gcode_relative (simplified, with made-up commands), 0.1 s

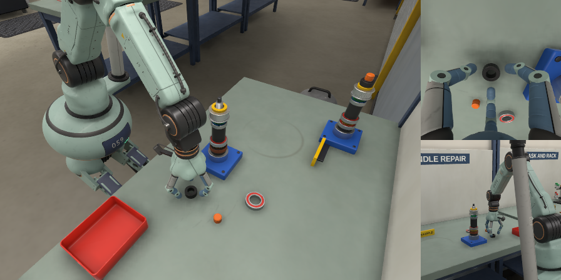R 463 -128 30, 0 0 -100, 46 89 0, 57, tips 0 -37 146, 32 18 146, -30 18 146. Base. Camera 708 -458 597, -35 64 -68, 88 48 0

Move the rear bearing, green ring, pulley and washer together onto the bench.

G91 G1 X0.0 Y0.0 Z17.7 A0.0 B0.0 C0.0 S69.5
